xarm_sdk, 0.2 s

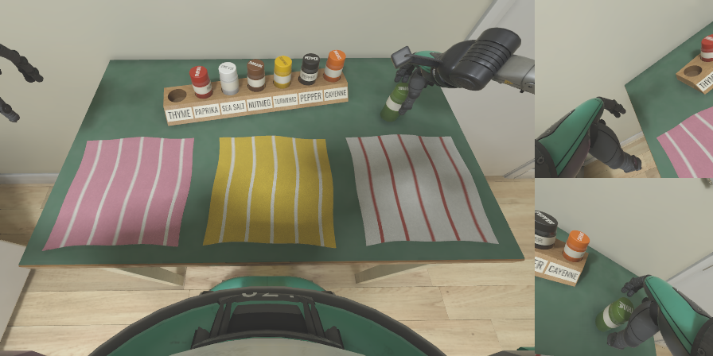R 562 -316 76, 13 -2 -99, 98 -17 13, 78, tips 14 1 124, 24 93 126, 6 94 126, -10 40 66, -21 39 60. L 470 455 158, 1 0 -100, -100 -8 -1, 84, tips 15 3 124, 23 -96 126, 7 -96 125, -10 -40 66, -21 -39 60. Base. Head 0 55. Camera 121 0 482, 47 0 -88, 0 -100 0
right.set_servo_cartesian([562.1, -315.6, 75.7, 172.4, 0.0, 79.9])
right.set_gripper_position(688)
right.move_thumb(14.5, 0.8, 124.5)
right.move_index(23.9, 93.2, 125.6)
right.move_middle(6.0, 93.7, 125.7)
right.move_ring(-9.8, 40.4, 66.1)
right.move_little(-21.4, 39.0, 59.6)
left.set_servo_cartesian([470.4, 455.5, 157.9, -179.4, 0.2, -85.4])
left.set_gripper_position(741)
left.move_thumb(14.7, 2.5, 124.5)
left.move_index(23.3, -96.2, 125.7)
left.move_middle(6.6, -96.2, 125.2)
left.move_ring(-9.8, -40.4, 66.2)
left.move_little(-21.0, -38.8, 59.7)
base.move(0.0, 0.0, 0.0)
head.move(0.0, 55.1)

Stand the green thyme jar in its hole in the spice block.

right.set_servo_cartesian([562.0, -315.3, 64.3, 172.4, 0.0, 79.9])
right.set_gripper_position(689)
right.move_thumb(14.5, 0.7, 124.5)
right.move_index(23.8, 93.4, 125.6)
right.move_middle(6.0, 93.9, 125.7)
right.move_ring(-9.8, 40.4, 66.2)
right.move_little(-21.3, 39.2, 58.8)
left.set_servo_cartesian([470.3, 455.6, 157.9, -179.4, 0.2, -85.4])
left.move_thumb(14.8, 2.5, 124.5)
left.move_middle(6.6, -96.4, 125.2)
left.move_ring(-9.8, -40.5, 66.3)
left.move_little(-21.2, -39.3, 59.4)
base.move(0.2, 0.0, 0.0)
